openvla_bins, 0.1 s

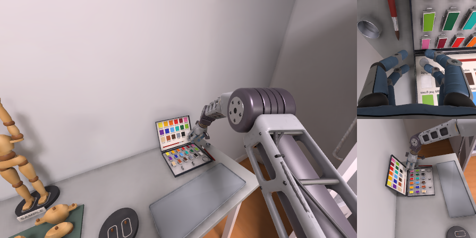R 114 139 839, -24 68 69, -88 14 -45, 34, tips 18 -25 146, 18 25 146, -18 25 147, -18 -25 146. Base. Head 18 24. Camera 522, 0 -92 -40

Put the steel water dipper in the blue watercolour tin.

130 126 127 128 128 128 70 128 128 128 128 128 128 128 128 128 128 128 128 128 128 128 128 128
